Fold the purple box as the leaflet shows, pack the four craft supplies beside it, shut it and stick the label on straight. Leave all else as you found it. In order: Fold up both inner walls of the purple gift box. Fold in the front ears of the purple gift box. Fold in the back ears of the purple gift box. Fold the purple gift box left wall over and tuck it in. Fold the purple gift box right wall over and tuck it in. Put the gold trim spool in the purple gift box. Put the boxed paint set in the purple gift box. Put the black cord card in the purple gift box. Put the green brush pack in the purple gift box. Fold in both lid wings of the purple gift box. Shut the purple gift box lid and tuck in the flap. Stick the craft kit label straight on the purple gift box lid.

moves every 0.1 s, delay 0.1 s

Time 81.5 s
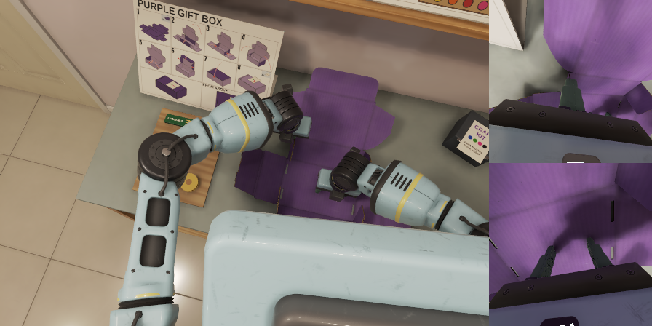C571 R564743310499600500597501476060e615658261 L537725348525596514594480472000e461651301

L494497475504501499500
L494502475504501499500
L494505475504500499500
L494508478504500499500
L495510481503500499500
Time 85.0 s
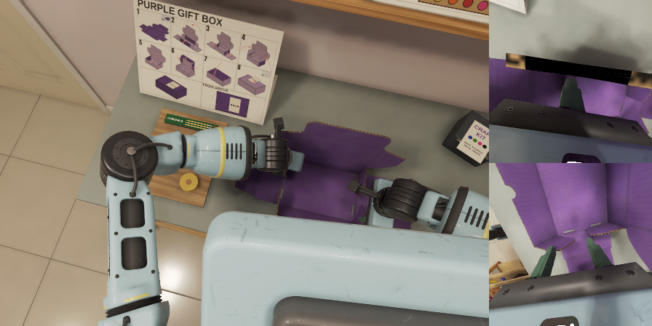C571 R581721295497599513522488597060e642641246 L532726330528592527593480470000e448647300

R504516515499500500500
R505517514499500500500
R504518511498500500500
R503518507496500500500
R503518504494501501500
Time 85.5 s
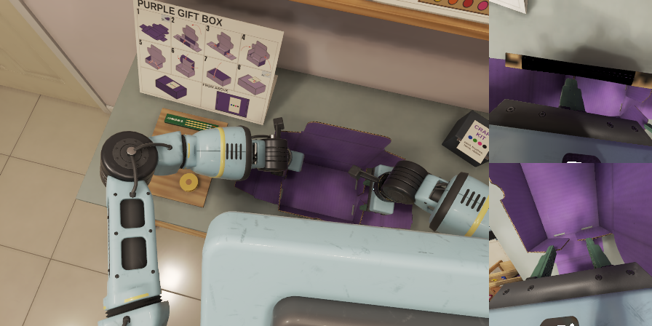C571 R583723303496600509522492597058e638644249 L532726330529592527593480470000e448647300

R502518502494501501500e492508506
hold
hold
R500513496
R500513496500500500500
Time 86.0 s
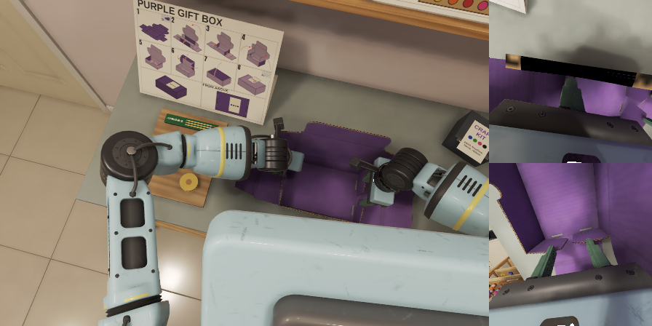C571 R584725306494600501523500597058e635645251 L532726330529592526593480470000e448647300

hold
R500512495500500499500
hold
R500513496
R500513496500500499488 L500508498
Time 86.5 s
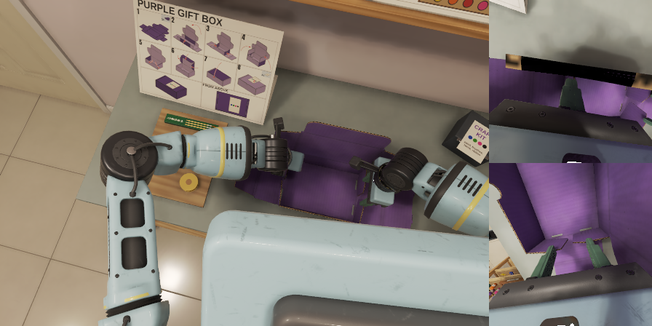C571 R584725306494600501523500597058e635645251 L532726330529592526593480470000e448647300

L500499498
L497489498
L484484498496501500500
L469484499494500499500
R500508498 L458490500492500499500e462491488
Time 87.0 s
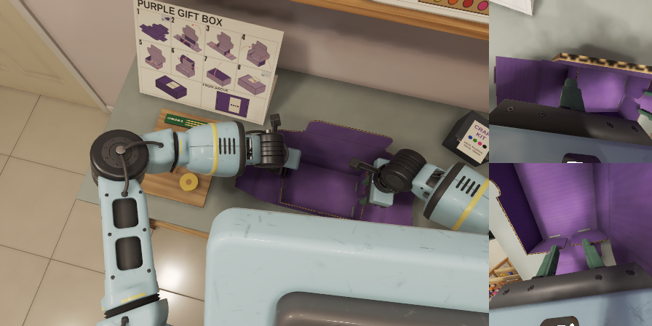C571 R584726306495600501523500597045e635646251 L528721329528593523593479470000e444644299

R500509499 L454494500490500499500e461494485
R501509501 L453496500490500498500e462498483
R501510502 L453498500490501498500e464500482
L453499500490501499500
L456501500490500499500
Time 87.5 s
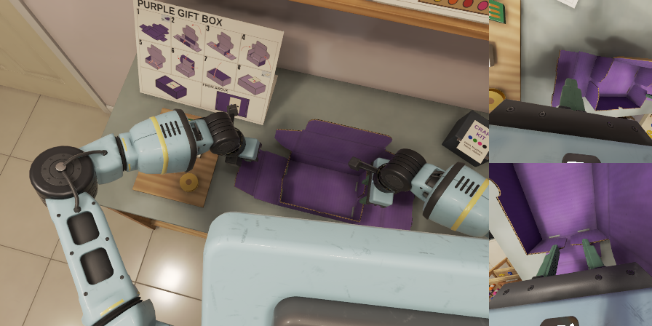C571 R584726306495600502523499597044e635646251 L502718328532595506592471474000e423642291

L471513500491500499500
L487528499493500499500
L500535499494500500500
L507534499496500500500e513513508
L512525498498500500500
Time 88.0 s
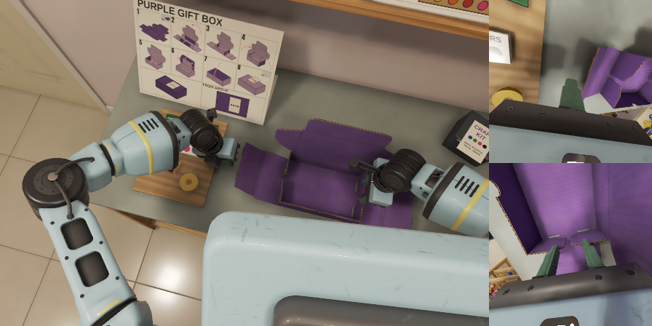C571 R584726306495600502523499597044e635646251 L492729328533594493591466478000e417648287

L513515498
L509507500
hold
L500501501
hold
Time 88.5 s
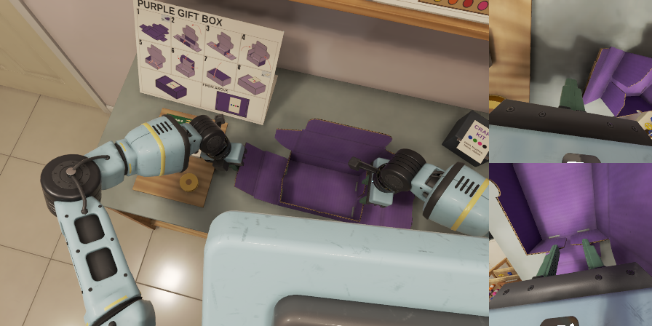C571 R584726306495600502523499597044e635646251 L496734327533594493591466478000e422651290

R501510501499500500494 L501500501500500500540
L505498501499500497540
R501510501 L508494500498501494540
R501509501 L511492498497501492540
L513492497497500491538
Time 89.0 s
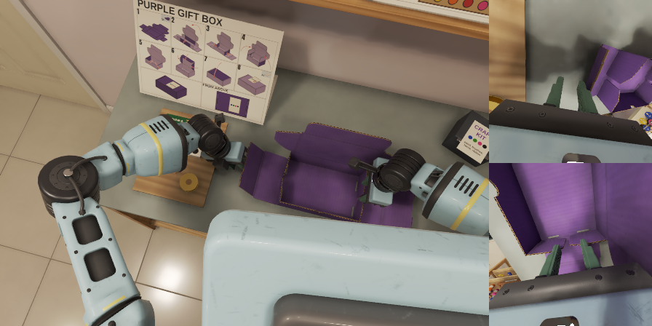C571 R584727307495600502523499597037e635646252 L498732326539592491589460478034e421651289

L513493498498500491500
L514492498498501491500
R501510501 L517492497497501491500
L521492496497500491500
L525494495498500492500e506504503
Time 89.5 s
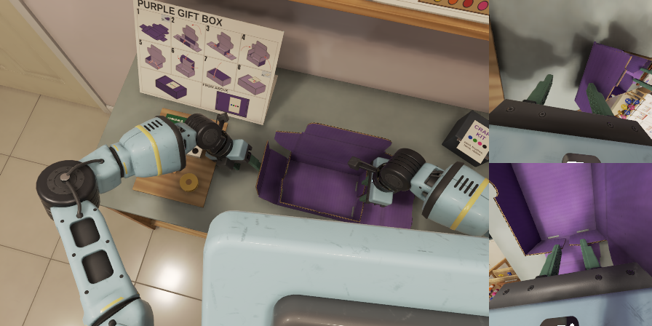C571 R584727307495600502523499597037e635646252 L506726324554583486580444480065e420654288

L527495494498500492500e508503504
L528497494498500494500
L527499495
L527500495
L526501495
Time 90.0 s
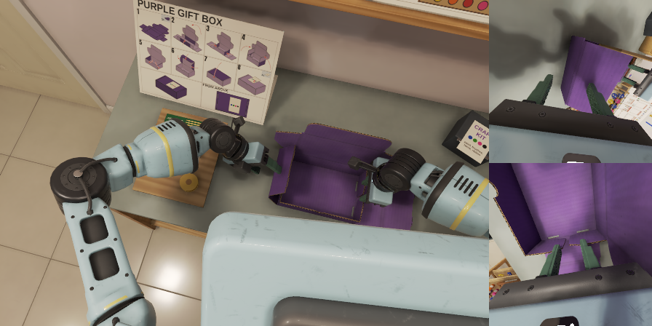C571 R584727307495600502523499597037e634646252 L520723321563576484574435481065e424656290

L526502495
L524503495500500501500
L520504496501500503500e519494509
L517505497502501506500
L515505498502501509500
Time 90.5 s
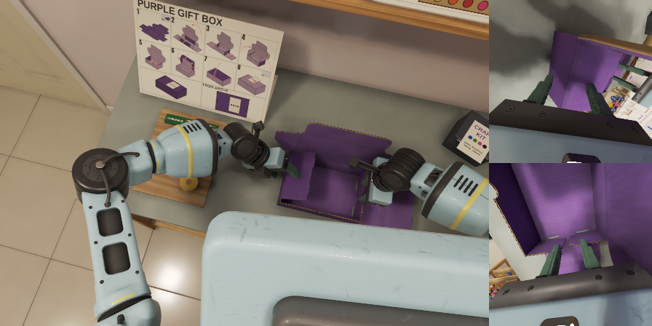C571 R584727307495600502523499597037e634646252 L532724318560579485576438481065e433655294

L512507498503500512500
L508507499504500515500
L504507500504500518500
L502508501504500519500
L501508502504500518500e535483507
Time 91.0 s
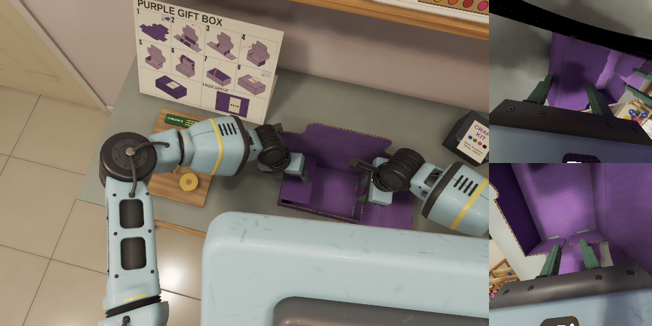C571 R584727307495600502523499597037e634646252 L537727316538592491589461478065e447647300

L500509502505500518500
L499510502505500518500
L499510502504500518500
L499509502504500516500
L500506502502500510500
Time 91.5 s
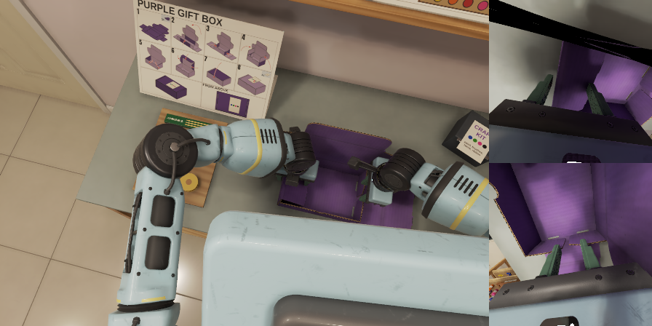C571 R584727307495600502522499597037e635646252 L536731317506600499597494476065e465641302

hold
hold
hold
L495503506507500499474
L491505511513500497500
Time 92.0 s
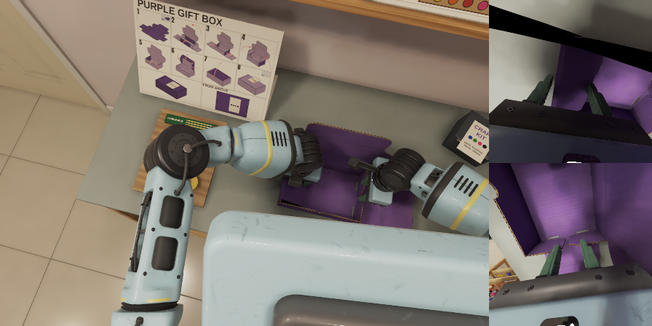C571 R584727307495600502522499597037e635646252 L536732317501600501597500476065e471641302

L492506512515500496500
L496507511516500497500e491503500
L500507511516500497500e494508500
L501509510516500496500e495513500
L501511510516500496500e494518500
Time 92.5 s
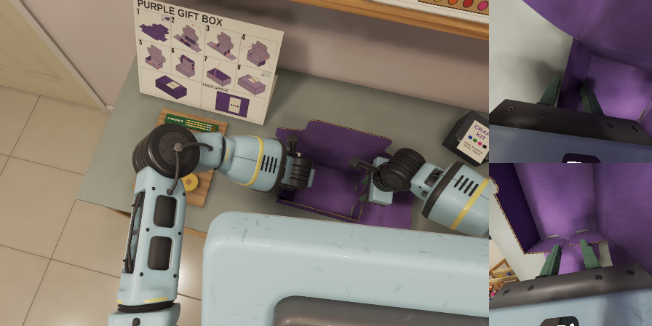C571 R584727307495600503523499597037e634646252 L534735322507595530597500476040e466640302

L501510510514500496500e496518500
L501507507509500498500
L501503503
hold
hold
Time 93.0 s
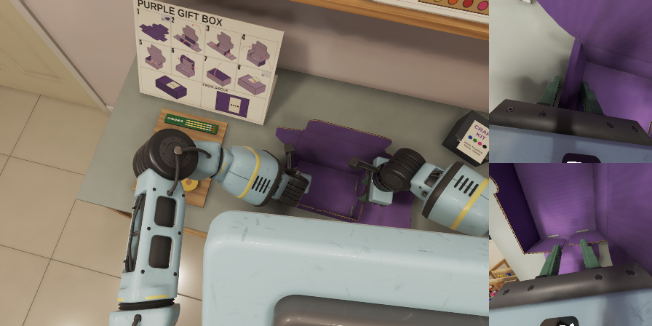C571 R584727307495600503523498597037e635646252 L534738325511588546597500476040e464646302

hold
L498502502500500500460
L496502502
L496501502
hold
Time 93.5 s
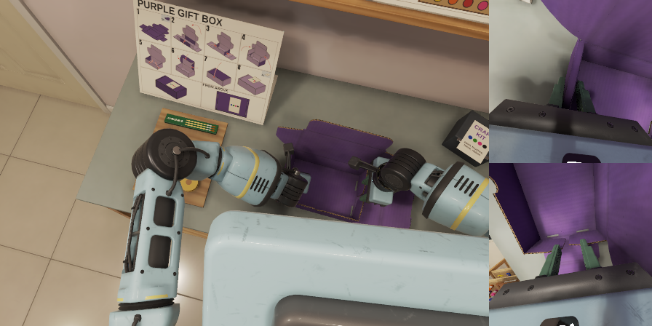C571 R584727307495600503523499597037e635646252 L533738325512588546597499475018e464647302

hold
hold
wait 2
L501503501499499500504
L501506501
L501509501
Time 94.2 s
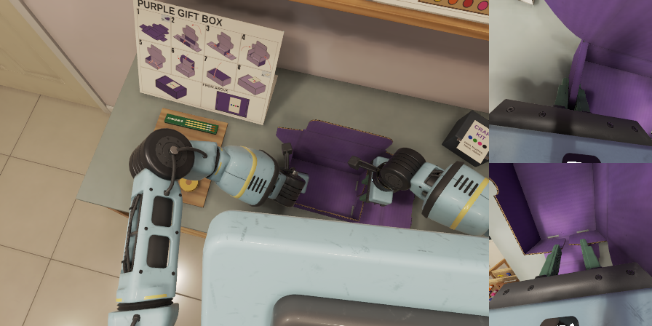C571 R584727307495600503523499597037e635646252 L532738325512588546597500475009e463647302

L501513501
L501516501
L501518501
L501516500
L501513500
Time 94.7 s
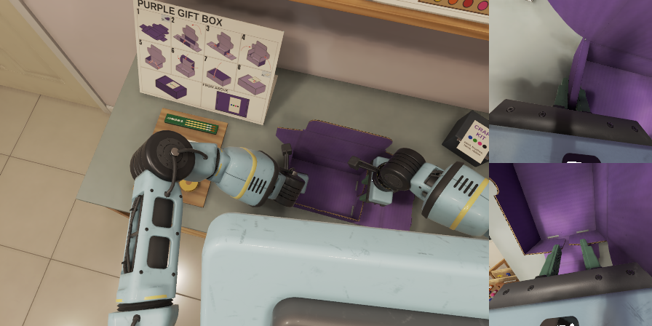C571 R584727307495600503523498597037e634646252 L532740325512588546597500475010e463648301

L501512500500499500504
hold
hold
hold
hold
L501514500
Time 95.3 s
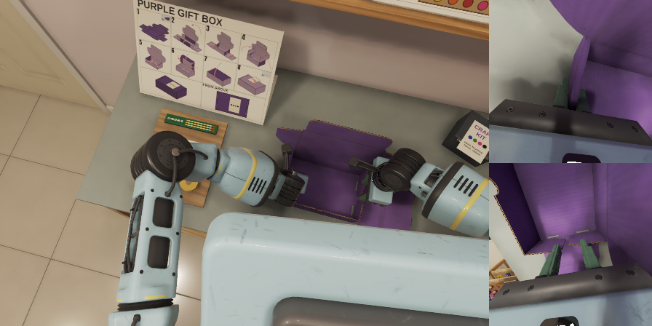C571 R584727307495600503523498597037e634646252 L532740325512588546597500475009e463649302

L501515500
L501515500
hold
hold
R502497498498501501463 L501513500
R505485497497504501500 L501511500
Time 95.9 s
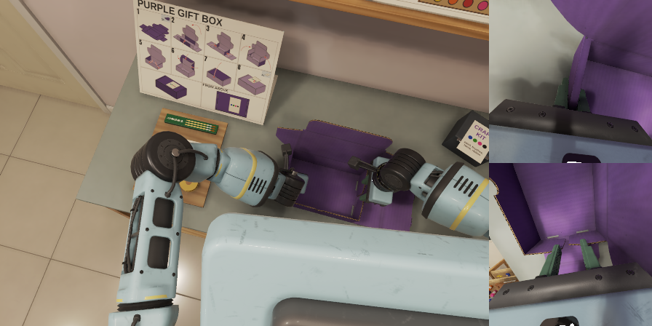C571 R584727307495600503523498597036e634646252 L532741325512588545597500475009e463649301

R516482495496515503500 L501509501
R529486491495526506500e523492481 L501508501
R537494489495532507500
R537497489495533506500
R536499488494533506500
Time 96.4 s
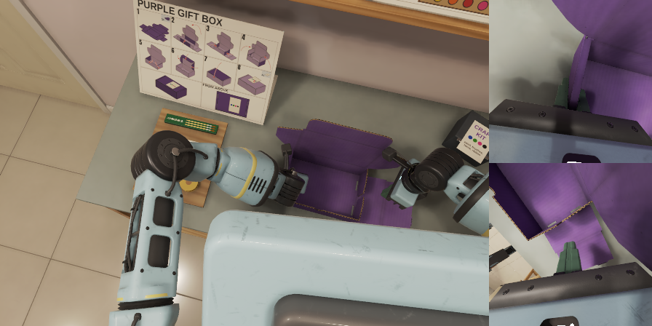C571 R597720303487599499559508580000e644643244 L532741325512588545597500475009e463649302

R537499489494533507500
R537499490494533507500e521499472
R537499490494533506500e518498473 L501507501
R536500490495532506500e517500473
R533504491495532506500
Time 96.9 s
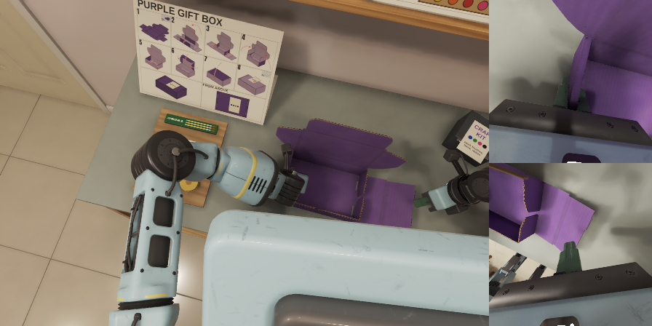C571 R617718296474597501593524529000e656643229 L532741325512588545597500475009e463649301

R521518494495528505500
R508531498496523505500
R499540501497518504500
R494539502498514502500
R489530503499509501500e494511510
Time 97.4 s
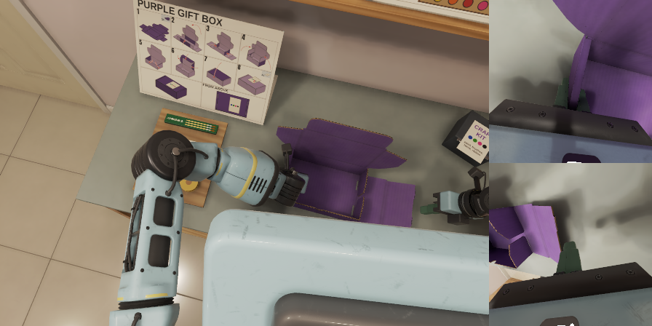C571 R624732295467594507593534484000e660649221 L533741325512588545597500475009e463649302

R487519504499505501500
R491509503
hold
hold
hold
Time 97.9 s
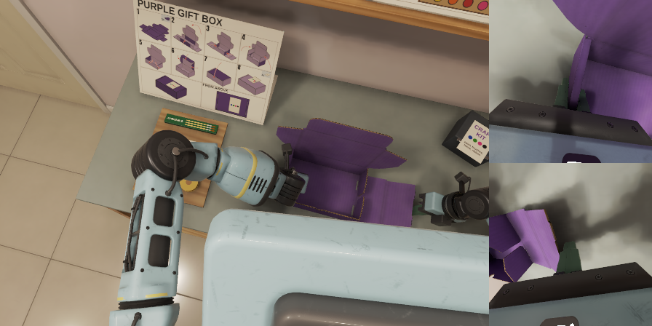C571 R620739295467594508591534477000e658653225 L533741325512589545597500475009e463649302

R500501501
hold
R500502502
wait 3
R499496501501501504540
R496491502502501507540
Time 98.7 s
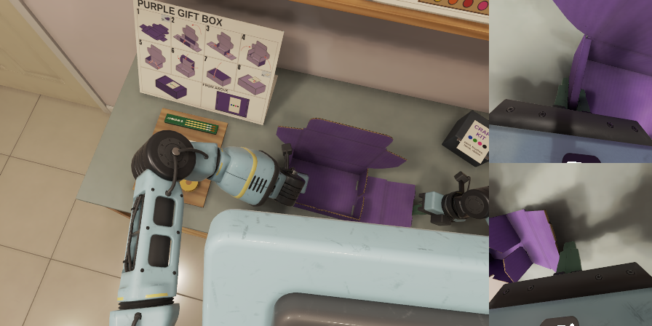C571 R620739296467594508591534477000e658653225 L533741325512589545597500475009e463649302

R494488503502501509540
R490486504502501510540
R485485506502501509532
R479486507502500508500
R475488508502500508500
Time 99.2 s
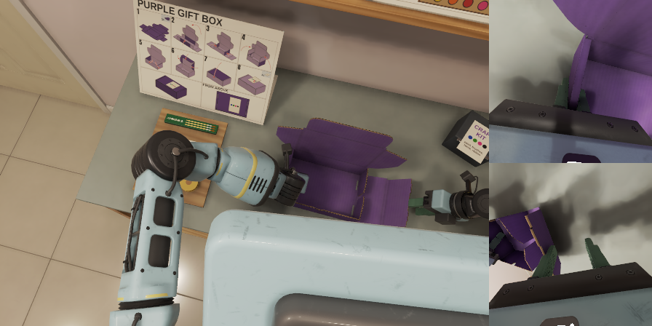C571 R616732297453587513584549477061e660654221 L533741325512589545597500475009e463649302

R472491508502500508500e497502505 L501507500
R473492508502500508500e496502506
R473494508502500508500e495504507
R473497508501500505500
R473500508501500503500
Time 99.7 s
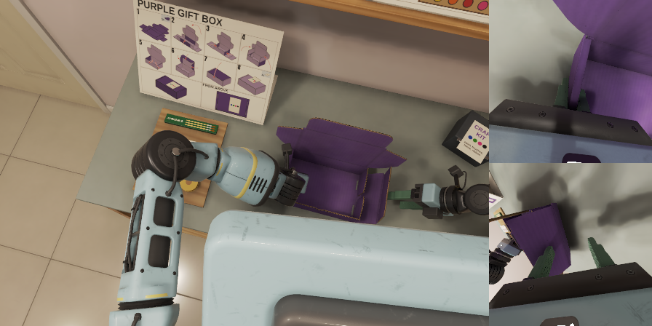C571 R602725301440578517575562479065e658655224 L533741326512589545597500475009e463649301

R473501508
R474502508
R475503508499500498500
R477504507
R481505506499500496500
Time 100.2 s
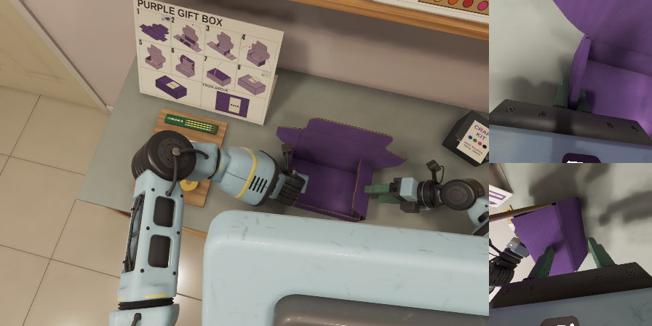C571 R588724305438576517574565480065e654657230 L533741326512589545597500475009e463649301

R484505505498500494500e488491518
R486505505497499491500e486486521
R489506504497499488500
R494507503496500485500
R497507502495500483500
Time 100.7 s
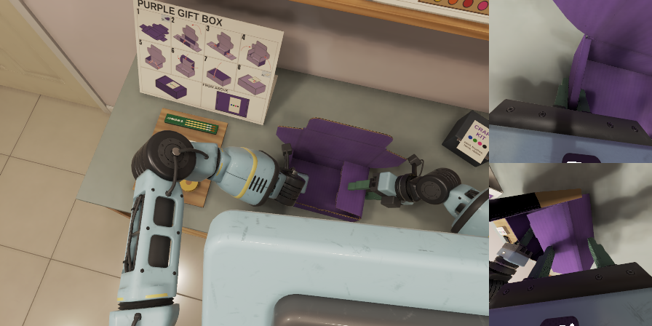C571 R579727307448584514581554478065e647652240 L533741326512589545597500475009e463649301

R499508501495500481500
R500508501495500481500
R502509501495500482500e473485522
R502509501495500482500
R502509501495500482500
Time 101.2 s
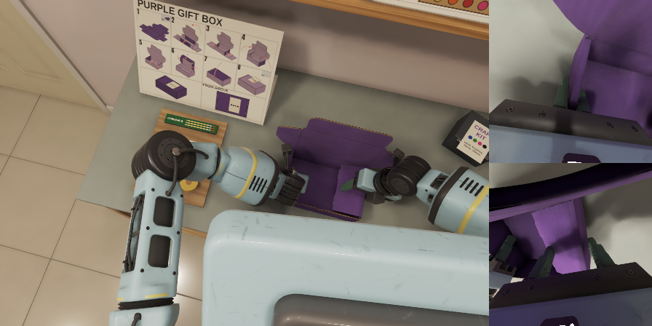C571 R578730307478597506594523474065e635643251 L533741326512589545597500475009e463649302

R503509501495500484500
R502506501497500491500
hold
R501501501500500499500
hold
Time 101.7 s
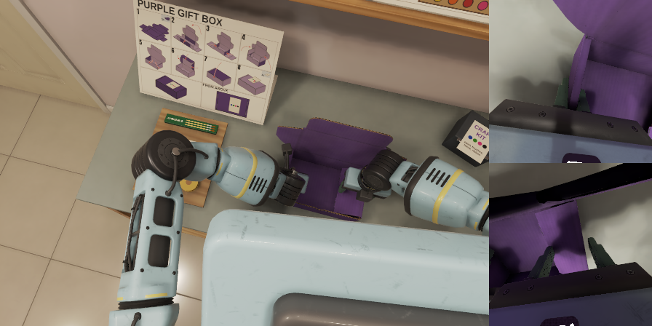C571 R579734307500600500596500473065e625641258 L533741326512589545597500475009e463649302

R502501501501500500475
R508503503507500498500
R514505504512500496500
R513505505514500496500e512500493
R509506507515500495500e510505494
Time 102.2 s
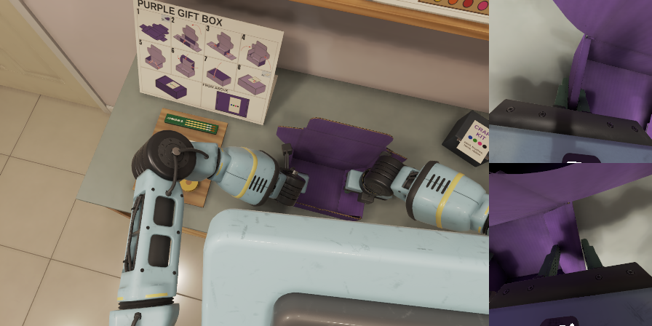C571 R581734308503599510596500474041e627640257 L533741325512589545597499475009e463649302

R505508509516500495500e507509496
R504510509516500495500e506514496
R504510509516500496500
R504510508515500496500
R503507505509500497500
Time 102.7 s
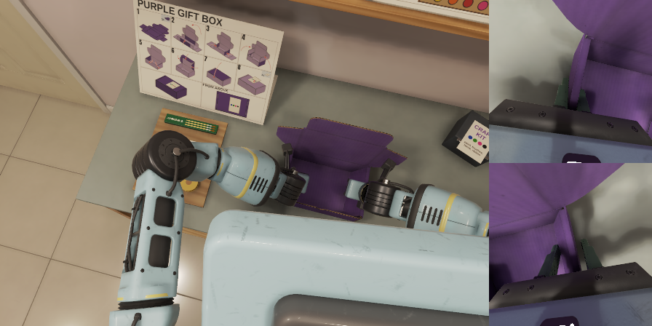C571 R584738312510592538596500473041e631645254 L533741325512589545597500475009e463649301

R501503502
hold
hold
R503501500500500500460
R505501499
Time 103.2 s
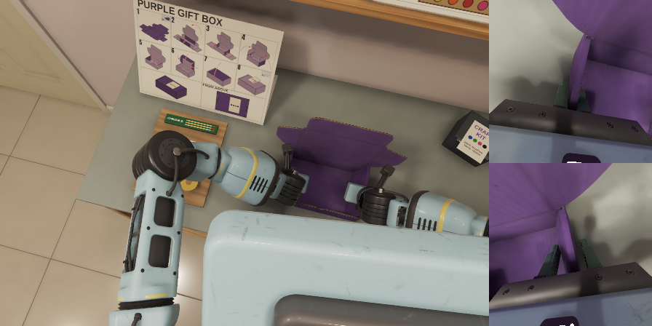C571 R585739313512588545596500473041e631647254 L533741325512589545597500475009e463649301

hold
hold
hold
hold
hold
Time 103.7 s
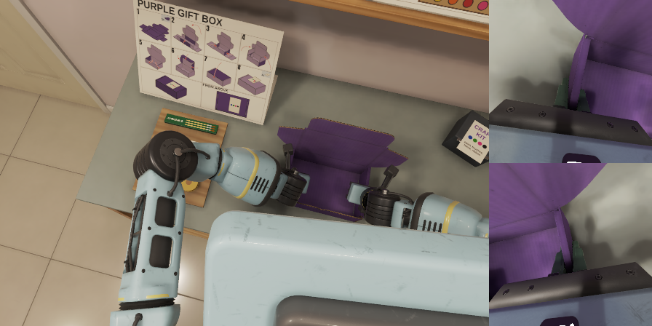C571 R586739313512588546596501474009e633647253 L533741325512589545597499475009e464649301

hold
R499505501499500500497
R499508501
R499512501
R499516501499501500504
R499520501
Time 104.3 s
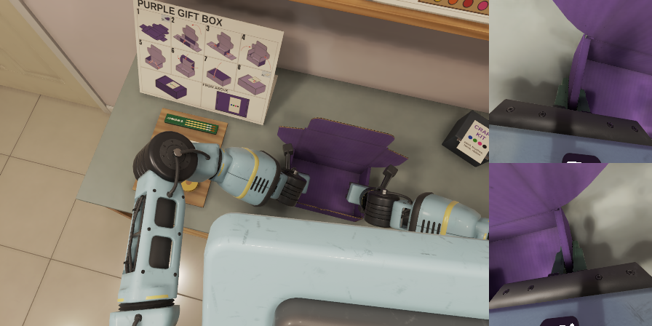C571 R586739313512588546597500474009e632647253 L533741325512589545597499475009e464649301

R499521500
R499518500
hold
hold
R499508501501500499530e497503502 L498503501501500500540
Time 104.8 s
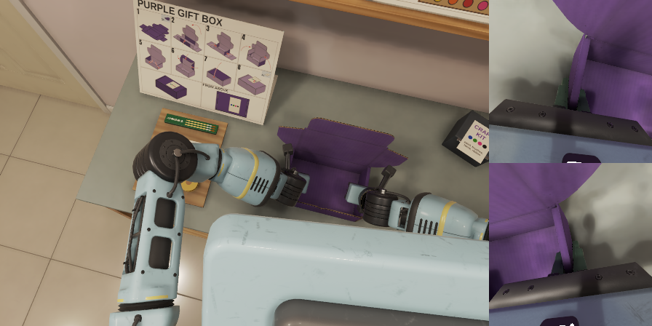C571 R586741313512589545597500474010e632649253 L533741325512589545597499475009e464649301

R499499500500500500500e499496502 L498497501501500500540
R499486499497501501500e501487500 L497484501501499500540e497486501
R499473497493501502500 L498470500502499500540e495477500
R498461494489500503500 L499457498501500500529e491470499
R498459491486500504500 L495454496e486468498
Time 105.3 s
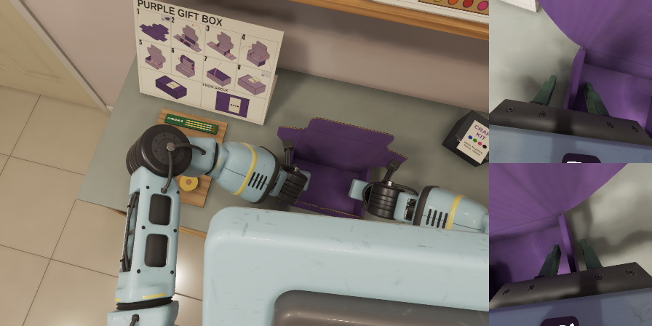C571 R586733312510592537596500474040e632643253 L532732325511588546597500476060e462643302

R503456490485500504500 L479459495498500501500e472470496
R509457487485500504500 L461471493496500501500e458476492
R519463482488500503500 L447487492494501501500e449486488
R529468478491500502500 L440498492493501502500e440500483
R536474475492500502500 L437508491493500502500e436513478
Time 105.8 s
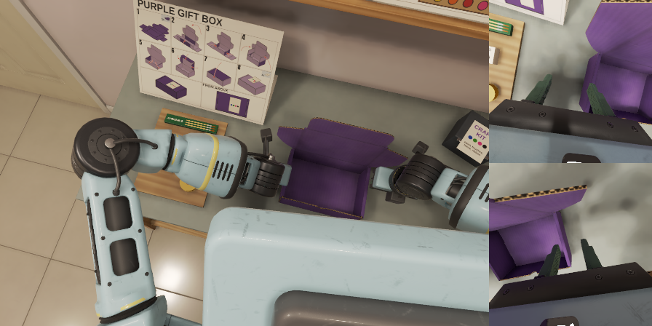C571 R592711304504599514597500474040e638628247 L514716322511591540597500475068e444629298

R538473477493500502500 L438509493493500502500e436519472
R538476476493501502500 L438514492493501503500
R536476477494500502500 L438514494493501502500e448519464
R529480482495500501500 L439513494493500502500
R520486487496500500500 L440514494493500502500
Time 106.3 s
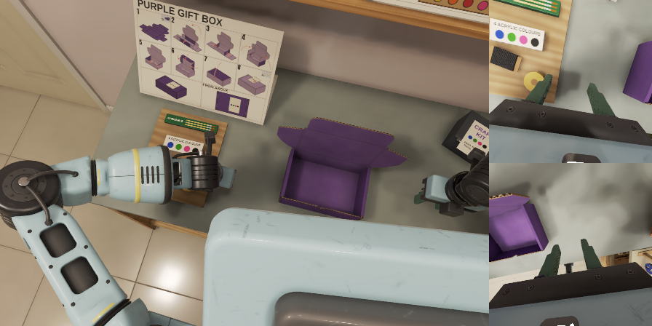C571 R612697292500600503596501474040e653622230 L480721318508596528596499474068e411638282

R510494494 L451512496494500502500
R503499498499500500500 L464509497496500502500e481508477
R501501500 L481505498498500501500e490506487
L494502499e497502496
Le501500501
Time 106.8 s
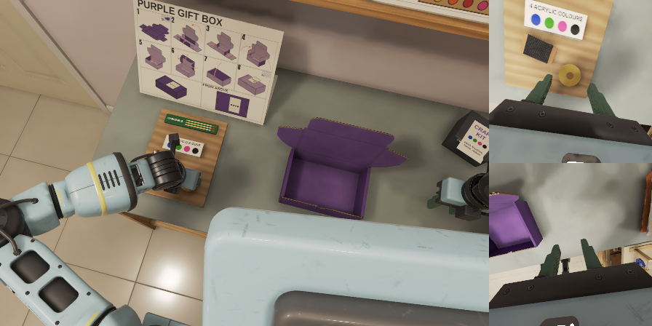C571 R616694289500600500596500474040e655622226 L460726316506598520596499473068e397643267

hold
hold
hold
R500500499
hold
hold
